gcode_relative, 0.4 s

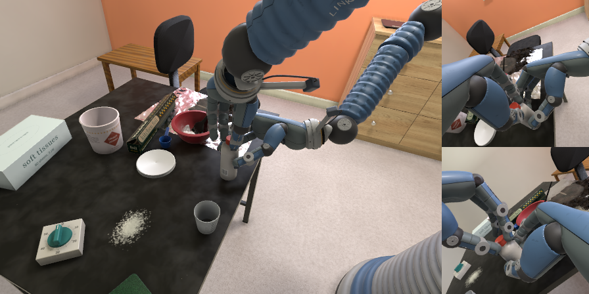R 818 139 80, 44 82 -36, 88 -47 0, 42, tips 28 40 198, 36 109 200, 7 108 199, -22 101 193. L 820 145 143, 1 0 -100, -57 82 -1, 14, tips 28 -54 197, 38 -93 200, 7 -94 197, -22 -90 194. Camera 626 638 551, 32 -70 -64, -89 -46 5

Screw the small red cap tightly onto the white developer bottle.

T1 G91 G1 X0.0 Y-0.2 Z0.0 A0.0 B0.0 C0.0 S27.5
T1 M100 (ring) 0.0 2.8 0.0
T2 G91 G1 X-0.7 Y1.6 Z-0.1 A-0.2 B0.0 C-15.5 S0.4
T2 M100 (thumb) -1.7 0.5 1.0
